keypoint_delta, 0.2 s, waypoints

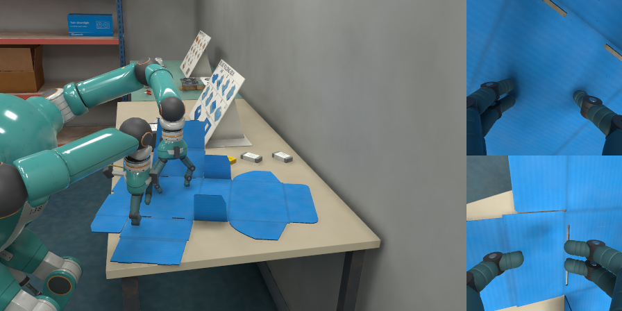R -215 542 934, -5 97 24, 3 -24 97, 44, tips 0 -32 130, 12 29 130, -12 30 130. L -163 572 1153, -1 100 -1, 89 2 46, 72, tips 0 45 145, 12 -44 147, -12 -44 147. Base. Camera 591, 1 38 93, 100 -3 0

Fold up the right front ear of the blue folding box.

R463516469480497533480481528t500500500i500500500m500500500 L499516499505499504497500499t500501501i500498501m500497500 B500500500
